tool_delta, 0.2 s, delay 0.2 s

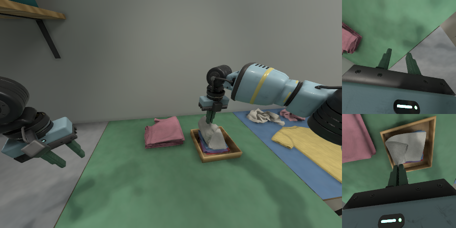R 181 330 427, 1 100 -1, 99 -1 16, 3. L -298 300 207, 8 99 11, -81 13 -56, 40. Base. Head -6 34. Camera 502, 0 56 83, 100 0 0

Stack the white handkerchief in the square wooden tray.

R500537525500500500499 L500500500 B500500500
